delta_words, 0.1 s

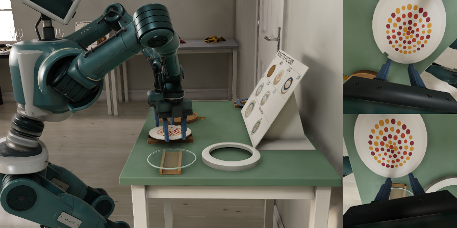R -3 427 1130, 1 100 -4, 97 0 23, 46. L -40 427 1282, -1 100 4, -97 0 -24, 45. Base. Camera 468, -1 29 96, 100 4 0

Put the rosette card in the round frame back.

R left 2 up 12 away 9 tipaway 2 cw 1 L right 4 up 12 near 9 tipnear 2 cw 2 tipright 1 open 1 B500500500
